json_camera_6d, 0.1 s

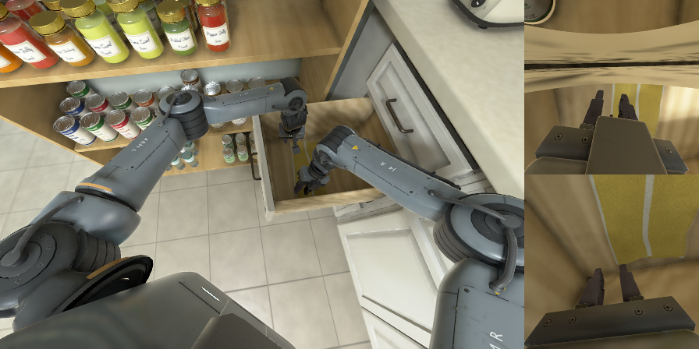R 154 61 684, -23 56 80, 97 14 18, 30. L 124 -153 760, 12 14 98, 99 2 -12, 30. Base. Head 31 69. Camera 1184, 0 -36 -93
{"right": {"position": [0.154, 0.061, 0.684], "rotation": [0.007, -0.816, 0.577, 0.974, 0.137, 0.182], "gripper": 0.030}, "left": {"position": [0.124, -0.153, 0.760], "rotation": [0.036, -0.989, 0.140, 0.992, 0.019, -0.124], "gripper": 0.030}, "base": [0.000, 0.000, 0.000], "head": [0.548, 1.201]}

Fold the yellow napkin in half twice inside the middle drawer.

{"right": {"position": [0.167, 0.054, 0.688], "rotation": [0.149, -0.803, 0.577, 0.966, 0.243, 0.089], "gripper": 0.030}, "left": {"position": [0.127, -0.146, 0.758], "rotation": [0.170, -0.975, 0.146, 0.977, 0.147, -0.157], "gripper": 0.030}, "base": [0.000, 0.000, 0.000], "head": [0.547, 1.201]}
